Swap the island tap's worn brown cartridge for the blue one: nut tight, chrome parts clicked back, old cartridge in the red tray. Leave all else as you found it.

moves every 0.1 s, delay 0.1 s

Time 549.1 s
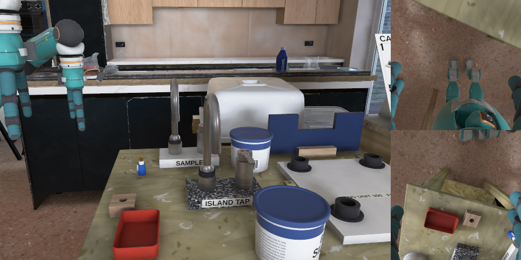C517 R422535377501600500458501591126t500425646i512574647m488574647e403511314 L418557457500600501542501409126t500575645i512426647m488426647e362520502

hold
R499497500 L499496500e503502502
R498489499500500499500e498491499 L498489499e507503504
R497481499e496482498 L498480499500500499500e508498503
R497474499501500499500e494476498 L498473499501500498500e507492500
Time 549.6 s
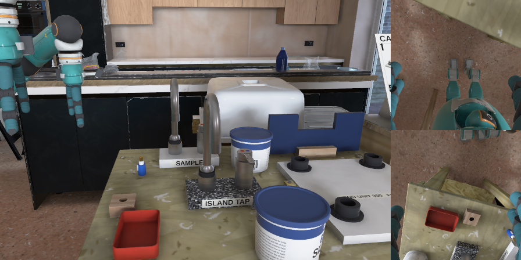C517 R422531377502600500458501591126t500425646i512574647m488574647e402507313 L417552457501600501542501409126t500575645i512426647m488426647e364520502

R497470499501500499500e493474500 L498469499e505488497
R498475498e495476499 L498475499e502486495
R499478499500500499500e497478499 L499478500500500500500e499484495
R499480500e500481499 L500479500e497484493
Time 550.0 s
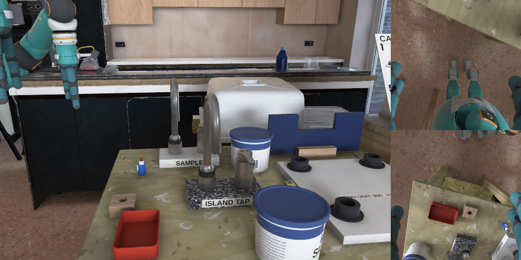C517 R420520376503600501458501591126t500425646i512574647m488574647e399499313 L416541457502600502542501409126t500575645i512426647m488426647e365515501

R500482500e505485501 L500482500e496486492
R501483500e511491502 L502486501e496489491
R497483497501500499500e501489497 L504493502499500501500e496492490
R496490497e494491495 L506503503499500503500e500501493
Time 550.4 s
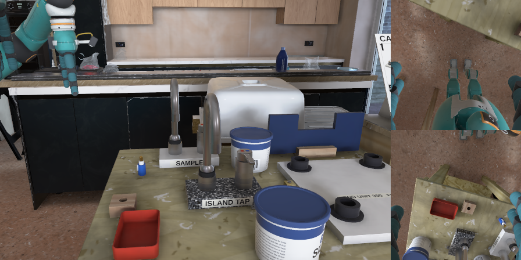C517 R419510376504600501458501591126t500425646i512574647m488574647e401491313 L417533457502600501542500409126t500575645i512426647m488426647e363508497

L504506502e504506497
hold
hold
hold
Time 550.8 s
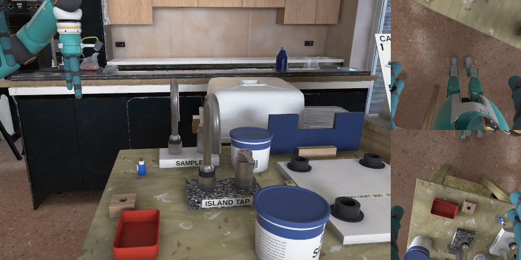C517 R420510376504600501458501591126t500425646i512574647m488574647e400490313 L419535458499600501542501409126t500575645i512426647m488426647e364510496

L499492508500502499500t500497500i500503500m500503500
R498499499 L502487519500505499500t500489500i500511500m500511500e491490502
L505482533500508499500t500488500i500512500m500512500e485482501
L507477542500511500500t500490500i500511500m500511500e484478496
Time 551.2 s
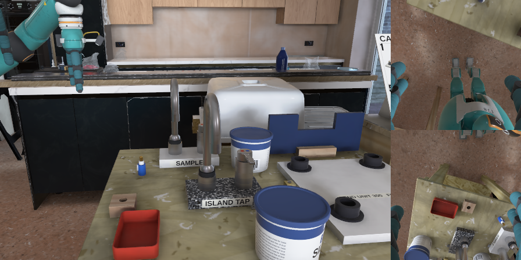C517 R419510375504600501458501591126t500425646i512574647m488574647e400490313 L419531463500600500537500407117t500568646i512434647m488434647e363508496

L507473545500512499500t500493500i500511500m500511500e486475491
L507475543500512499500t500494500i500511500m500511500e491477486
L505481534500509499500t500494500i500511500m500511500e496483487
L504486523501506499500t500494500i500511500m500511500e499487488
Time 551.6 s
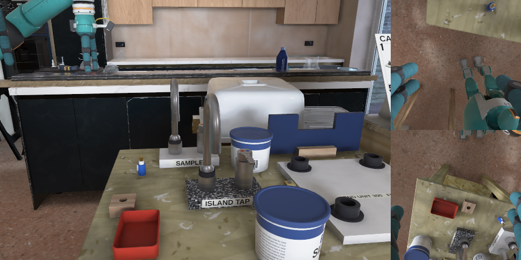C517 R419510375504600501458501591126t500425646i512574647m488574647e399490312 L422520483501600499520499402091t500557646i512449647m488449647e357497491

L502494512501504500500t500493500i500511500m500511500e501494493
Lt500492500i500504500m500504500
Lt500491500i500505500m500505500
Lt500491500
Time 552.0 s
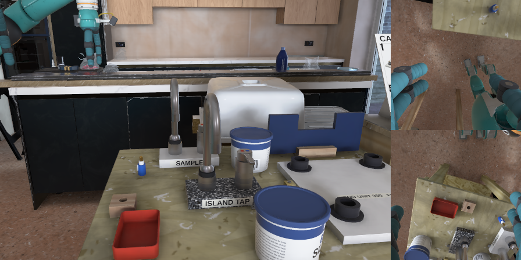C517 R419510375504600501458501591126t500425646i512574647m488574647e400490313 L423518487500600500516500401075t500549646i512457647m488457647e357496490

L500500500t500502500i500501500m500501500
Lt500493499i500509499m500509499
Lt500497500i500501500m500501500
B502500498
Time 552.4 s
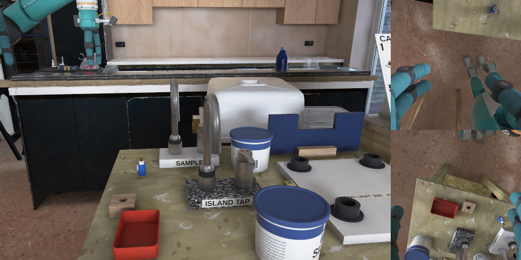C517 R419510375504600501458501591126t500425646i512574647m488574647e400490312 L423518487500600500517500401061t500542646i512463647m488463647e357496490

Lt500499500 B510500493
B523500484
B536499475
B547499467
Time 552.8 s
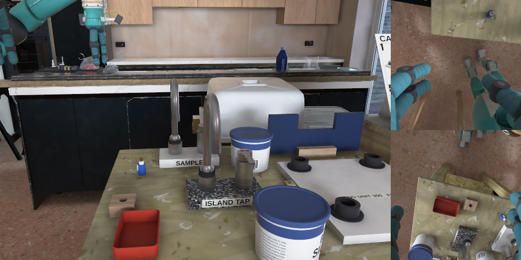C517 R425509375505600501462501592126t500425646i512574647m488574647e404490313 L434518486501600500512500401063t500541646i512461647m488461647e370495492

B555499462
B560498458
B562498456
B562498455
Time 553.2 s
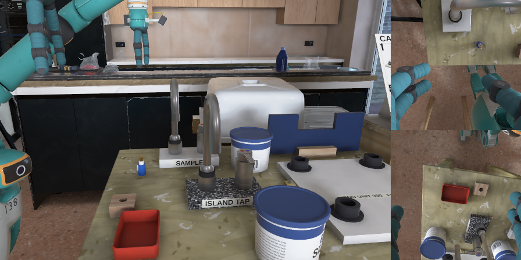C517 R447509373505600501474501596126t500425646i512574647m488574647e418490314 L470518482501600500500500400063t500541646i512461647m488461647e406495496

B560498457
B556498461
B548498466
B538499473
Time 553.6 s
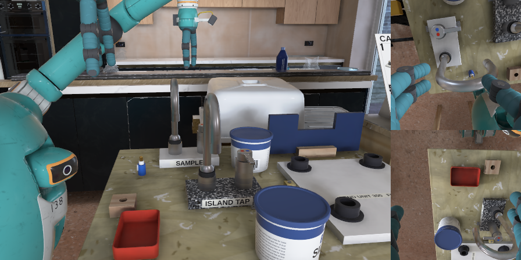C517 R466510369504600500484501599126t500425646i512574647m488574647e428490314 L500518475500600500489500401063t500541646i512461647m488461647e434496496

B526500481
B513500490
hold
hold
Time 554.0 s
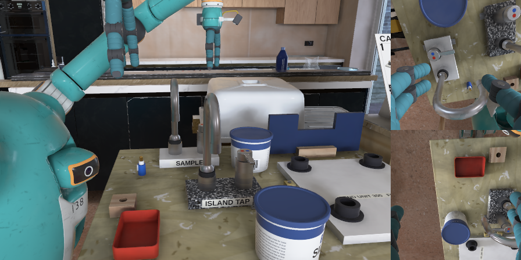C517 R474510366504600500489500599126t500425646i512574647m488574647e434490313 L513518470500600500484500401063t500541646i512461647m488461647e451495494

hold
hold
hold
hold
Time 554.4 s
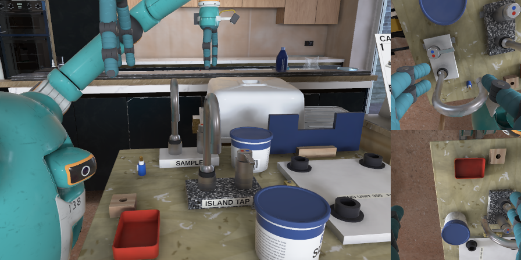C517 R473510366504600500489501599126t500425646i512574647m488574647e434490313 L512518470500600500484500401063t500541646i512461647m488461647e451496494

hold
hold
hold
hold
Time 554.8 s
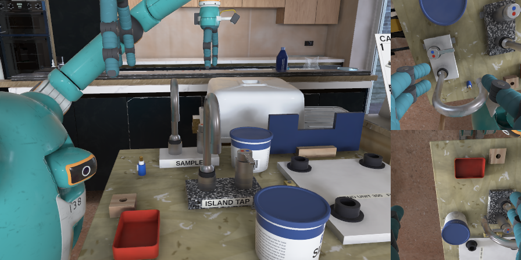C517 R472509366505600500489501599126t500425646i512574647m488574647e434490313 L512518470500600500484500401063t500541646i512461647m488461647e451495494

Rt500508500i500492500m500492500
Rt500512500i500488500m500488500
Rt500511500i500489500m500489500
Rt500508499i500490499m500490499
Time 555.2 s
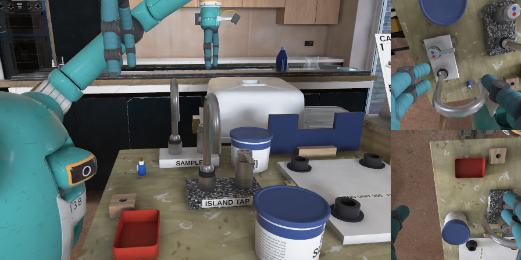C517 R472510366505600500489501599109t500436646i512562647m488562647e434490313 L512518470500600500484500401063t500541646i512461647m488461647e451496494

Rt500507500i500489500m500489500
Rt500506500i500489500m500489500
Rt500506500i500488500m500488500
Rt500507500i500489500m500489500
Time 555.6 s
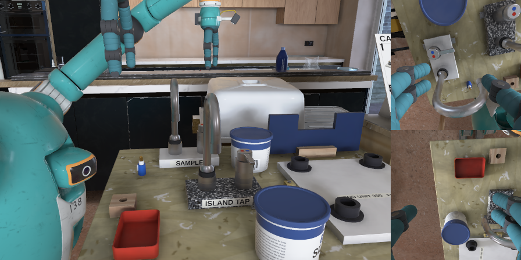C517 R473510366505600500489501599088t500444646i512549647m488549647e434490313 L512518470500600500484500401063t500541646i512461647m488461647e451496494

Rt500508500i500489500m500489500
Rt500508500i500495500m500495500
Rt500509500i500495500m500495500
Rt500509500i500495500m500495500
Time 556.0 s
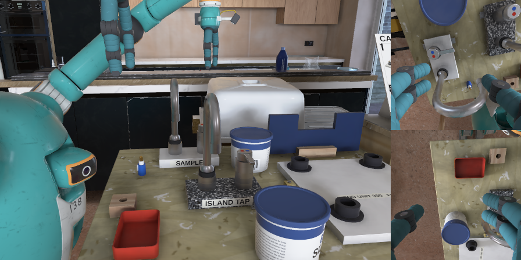C517 R472510366505600500489501599069t500454646i512540647m488540647e434490313 L512518470500600500484500401063t500541646i512461647m488461647e451495494

Rt500509500
Rt500502499i500495499m500495499
Rt500512498i500488498m500488498
Rt500504500i500498500m500498500
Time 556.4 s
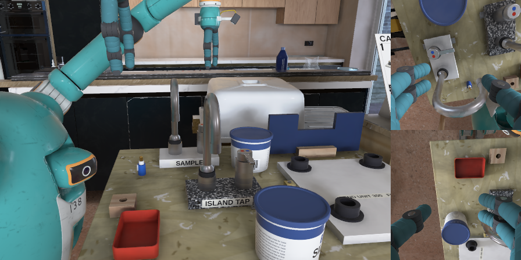C517 R472510366505600500489501599053t500462645i512533646m488533646e434490313 L512518470500600500484500401063t500541646i512461647m488461647e451495494

Rt500501501i500503501m500503501
Rt500497501i500506501m500506501
Rt500498500
hold
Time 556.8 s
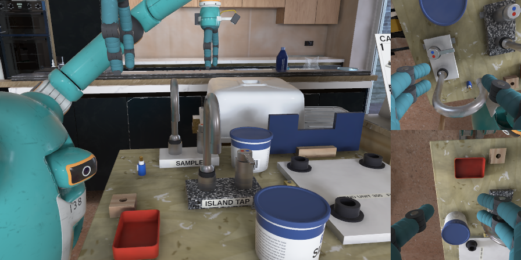C517 R472510366505600500489501599055t500463646i512535647m488535647e434490313 L512518470500600500484500401063t500541646i512461647m488461647e451495494

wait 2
R500499499
R499498497
R498497496501499499500
R498496494502499498500e493500494
R498494492502499498500e491499494
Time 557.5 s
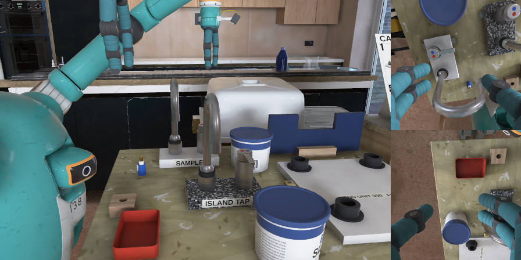C517 R472509365505600500489500599055t500463646i512535647m488535647e434490312 L512518470500600500484500401063t500541646i512461647m488461647e451495494

R497493490503498498500e490500492
R497493488503498498500e489501490
R496493486503497498500e489502489
R495491485504497497500e487502488
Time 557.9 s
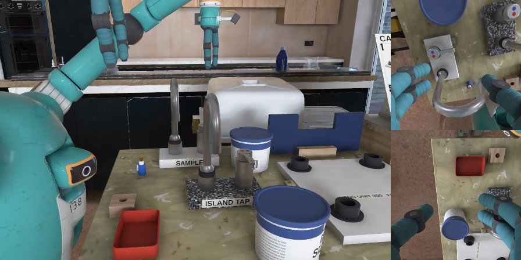C517 R471506360509599505486496599055t500463646i512535647m488536647e428490307 L512518470500600500484500401063t500541646i512461647m488461647e451495494

R495491483505497497500e486504486
R494491482506496497500e486506485
R494492481506495496500e485507484
R493492480506494495500e485509483
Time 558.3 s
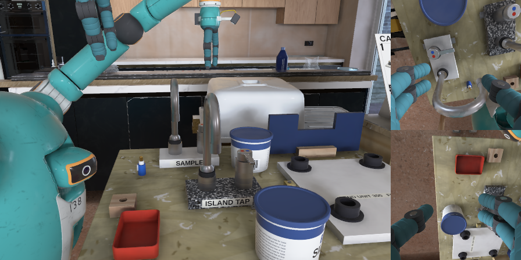C517 R469502353513598514480489597055t500463646i512536647m488536647e422493300 L512518470500600500484500401063t500541646i512461647m488461647e451496494

R492492479507493495500e485510482
R493494478508493496500e487512482
R493494478509492495500e487514481
R494496478509490495500e489517481
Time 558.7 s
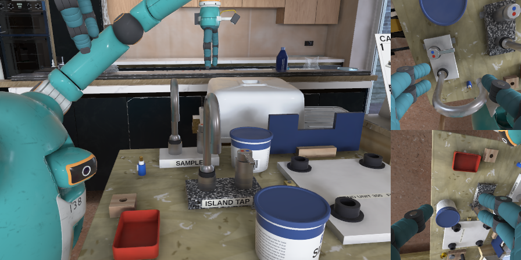C517 R465498344518595527468479593055t500463646i512536647m488536647e416498292 L512518470501600500484500401063t500541646i512461647m488461647e451495494

R494497478509489494500e491519481
R495499479510488494500e494521481 L500500500
R495500481510487493500e496523482
R497502483511486492500e499523483
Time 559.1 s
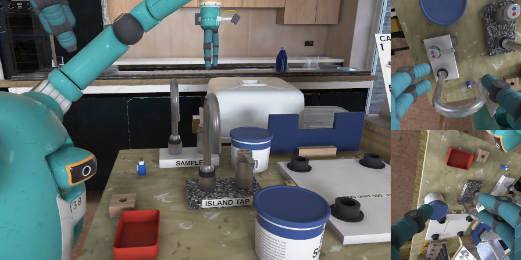C517 R463497336520589542453471583055t500463645i512536647m488536647e413505286 L512518470500600500484500401063t500541646i512461647m488461647e451495494

R499504486511484492500e504525484
R501503488511483492500e508525486
R503504491511482492500e512525488
R504505495511481491500e515524490
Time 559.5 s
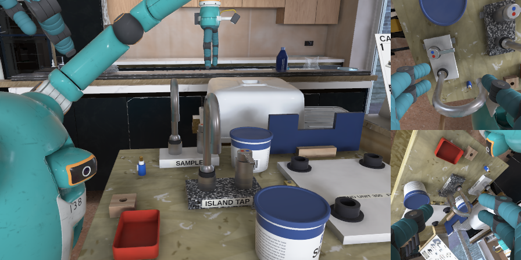C517 R463498330518578561432465564055t500463645i512536647m488536647e415516279 L512518470500600500484500401063t500541646i512461647m488461647e451495494

R505505500510479490500e519523493
R507504505510478489500e524522496
R508502510510477489500e526520499
R508501514510477489500e528516502
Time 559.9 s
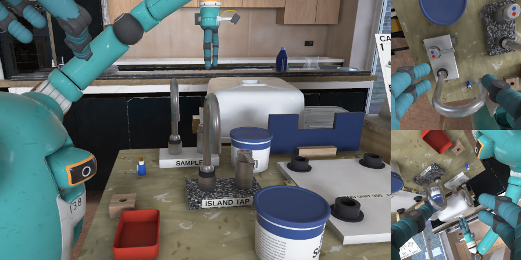C517 R465500330507565576411469534055t500463645i512536647m488536647e423526276 L512518470500600500484500401063t500541646i512461647m488461647e451496494

R507499518509476488500
R507498523509475488500e536511510
R505496528508475488500e535505513
R503494532507475488500e535500517
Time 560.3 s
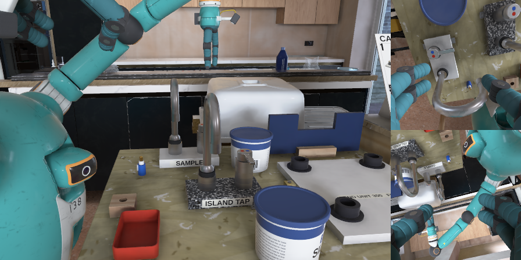C517 R467499339484553583401486490055t500463645i512536647m488536647e441532280 L512518470500600500484500401063t500541646i512461647m488461647e451496494

R500492536507475487500e534495520
R498491538506475488500e532490523
R498492541504476489500e530486526
R499492544503478490500e530484530
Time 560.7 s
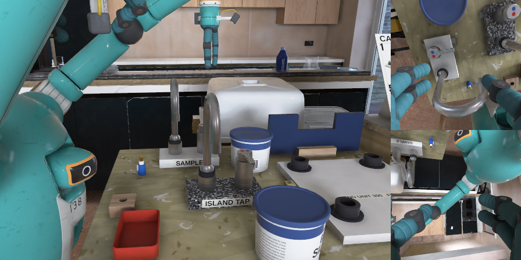C517 R467496355462551577412506453055t500463645i512536647m488536647e456528290 L512518470500600500484500401063t500541646i512461647m488461647e451496494

R504494546501481492500e527480533
R512499548498486495500e524479535
R521505547495492497500e520478536
R530512545492499500500e518482536
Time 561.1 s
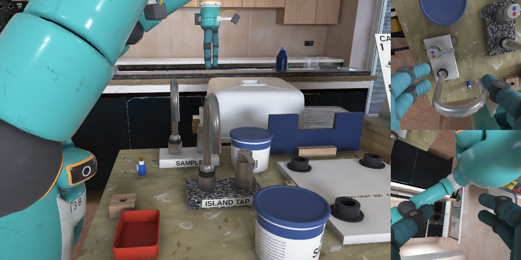C517 R469494372449555566427514433055t500463645i512536647m488536647e465521302 L512518470500600500484500401063t500541646i512461647m488461647e451496494

R536518541490504501500e515484535
R540523537487507501500e512485534
R540526532485509500500e509485533
R539529527484511499500e507487531
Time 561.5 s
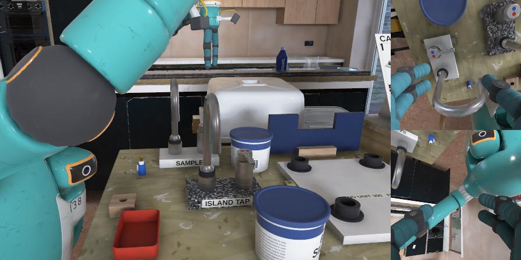C517 R486503392451566557425501434055t500463645i512536647m488536647e473512322 L512518470500600500484500401063t500541646i512461647m488461647e451496494

R537527522484512498500e504487530
R535526516484512497500e503488530
R532525511483511495500e501488529
R529521507483511494500e499488527
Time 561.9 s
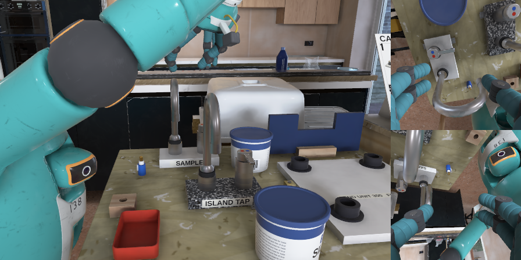C517 R502515401462580546415489448055t500463645i512536647m488536647e474506336 L512518470500600500484500401063t500541646i512461647m488461647e451495494

R527518504484510494500e499489527
R524514501485510494500e497490524
R522510498486510493500e496490522
R519506496486509492500e495490521
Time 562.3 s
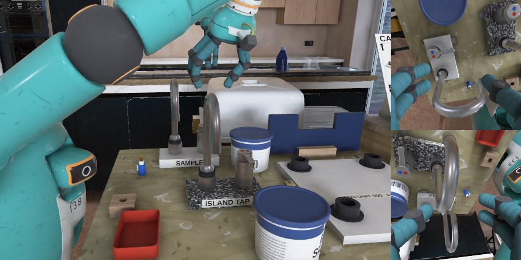C517 R514522402475592531407486465055t500463645i512536647m488536647e474502347 L512518470500600500484500401063t500541646i512461647m488461647e451495494

R517504495487508493500e494493520
R515502494488507493500e496494518
R513498494490507493500e495493515
R511497494491506494500e494494515
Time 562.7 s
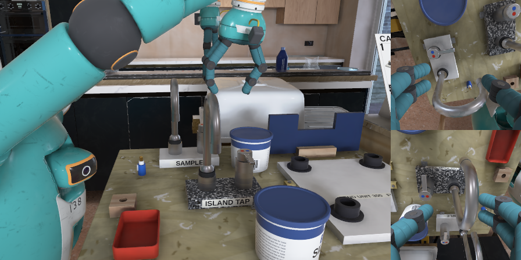C517 R521524399488598515403491479055t500463645i512536647m488536647e472499355 L512518470500600500484500401063t500541646i512461647m488461647e451495494

R509496494492505494500
R507496494493505495500
R506496495494504496500
R504496496495503496500
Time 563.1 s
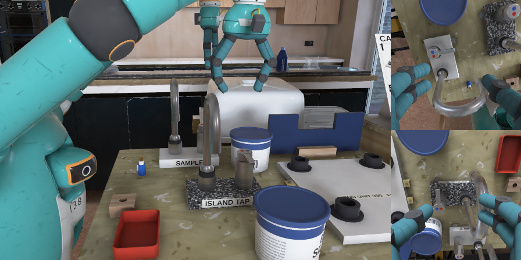C517 R525522396496600505401497486055t500463645i512536647m488536647e470497359 L512518470500600500484500401063t500541646i512461647m488461647e451495494

R503497498497502497500
R502498498498501499500
hold
hold
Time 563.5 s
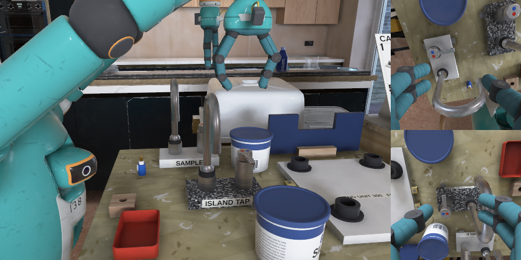C517 R526521395500600500401500490055t500463645i512536647m488536647e469497361 L512518470500600500484500401063t500541646i512461647m488461647e451495494

hold
hold
hold
Re496496500
hold
